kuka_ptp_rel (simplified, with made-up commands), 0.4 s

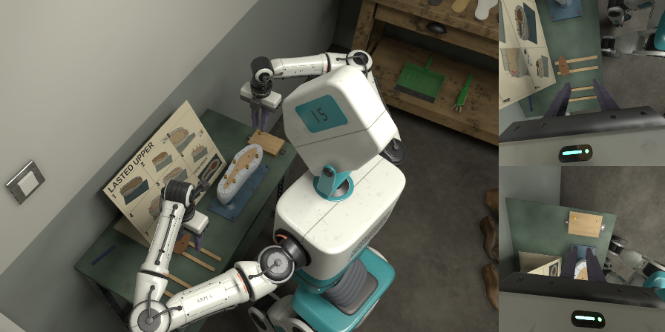R joints 106 37 -96 93 -77 93 -49, 483 -173 165, 0 0 -100, -97 -25 0, 21. L joints 105 74 -85 131 106 -101 -17, 320 293 167, 0 -1 -100, -97 -25 0, 56. Torso joints 306. Base. Camera -216 607 1359, 41 -43 -81, -71 -70 1

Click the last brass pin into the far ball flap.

R: PTP_REL {A1 -6.19, A2 2.29, A3 -2.04, A4 -9.27, A5 -5.03, A6 -4.07, A7 -11.83}
